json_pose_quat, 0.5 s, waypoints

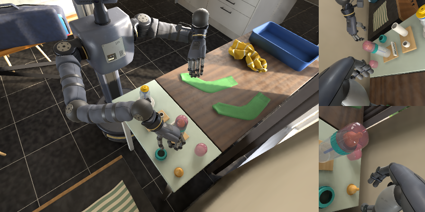R 722 -104 163, 33 -23 -92, 56 83 0, 44, tips 15 17 124, 23 77 125, 6 76 125, -10 40 66, -22 39 60. L 520 224 252, 30 16 -94, -47 88 0, 73, tips 15 -3 124, 21 -90 126, 4 -91 125, -12 -91 122, -28 -93 108. Base. Camera 868 -313 825, -41 38 -83, 62 78 5
{"right": {"position": [0.722, -0.104, 0.163], "rotation": [0.196, 0.289, 0.935, -0.062], "gripper": 0.044, "thumb": [0.015, 0.017, 0.124], "index": [0.023, 0.077, 0.125], "middle": [0.006, 0.076, 0.125], "ring": [-0.010, 0.040, 0.066], "little": [-0.022, 0.039, 0.060]}, "left": {"position": [0.520, 0.224, 0.252], "rotation": [0.169, -0.236, 0.956, 0.043], "gripper": 0.073, "thumb": [0.015, -0.003, 0.124], "index": [0.021, -0.090, 0.126], "middle": [0.004, -0.091, 0.125], "ring": [-0.012, -0.091, 0.122], "little": [-0.028, -0.093, 0.108]}, "base": [0.000, 0.000, 0.000]}

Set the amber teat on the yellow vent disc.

{"right": {"position": [0.801, -0.096, 0.123], "rotation": [0.222, 0.315, 0.920, -0.073], "little": [-0.021, 0.039, 0.060]}, "left": {"ring": [-0.013, -0.091, 0.122], "little": [-0.028, -0.093, 0.107]}}
